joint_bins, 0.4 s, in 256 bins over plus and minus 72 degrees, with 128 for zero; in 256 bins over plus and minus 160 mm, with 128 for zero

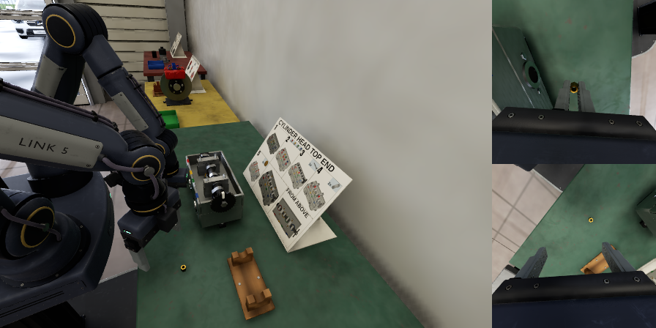R joints -61 -5 -67 131 -31 53 64, 291 -280 206, 0 0 -100, 76 65 1, 93. L joints -50 54 -22 111 2 28 98, 363 -11 69, 1 0 -100, -90 44 0, 12. Torso joints 578. Base. Camera 297 -611 629, 41 71 -58, 88 -46 5

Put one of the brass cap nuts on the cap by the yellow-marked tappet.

128 128 128 128 128 128 128 215 125 109 118 118 127 156 141 0 128 128 128 128
